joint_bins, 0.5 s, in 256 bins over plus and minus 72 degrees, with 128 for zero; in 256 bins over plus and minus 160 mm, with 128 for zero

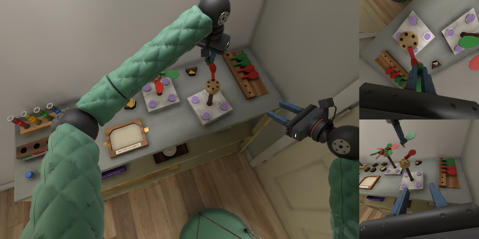R joints -14 6 -2 137 34 -66 154, 570 -137 1102, 72 51 -47, 58 -81 0, 47. L joints 53 28 -57 100 57 -103 26, 779 70 1123, 5 -4 -100, 52 85 0, 10. Torso joints 945. Base. Camera 280 160 1696, 41 4 -91, -2 -100 -5

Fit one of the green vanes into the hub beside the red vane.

128 128 128 128 128 128 128 108 130 134 121 131 136 129 194 1 128 128 128 128
